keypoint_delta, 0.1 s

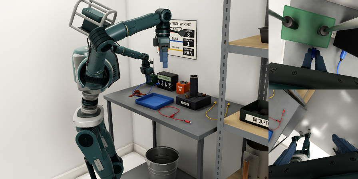R 120 311 1297, 0 100 0, 3 0 -100, 110. L 87 701 2290, 14 99 10, 63 -1 -78, 11. Base. Camera 752, -2 32 95, 100 5 0

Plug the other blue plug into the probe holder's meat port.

R502500502500501500500500500 L510501509498498513512498495 B500500500
